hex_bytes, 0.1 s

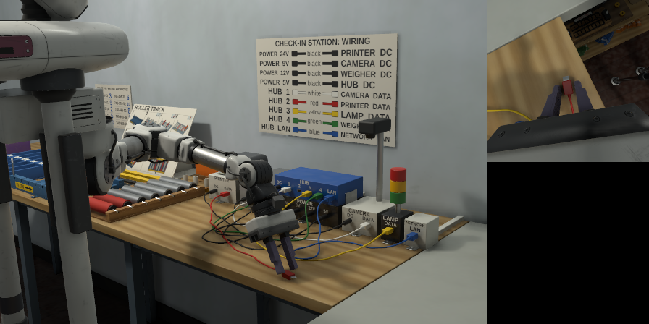R 78 498 1179, 28 87 -41, -83 0 -55, 27. Base. Camera 523, -1 21 98, 100 4 0

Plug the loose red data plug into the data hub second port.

7F3802817800800800C1B800800800
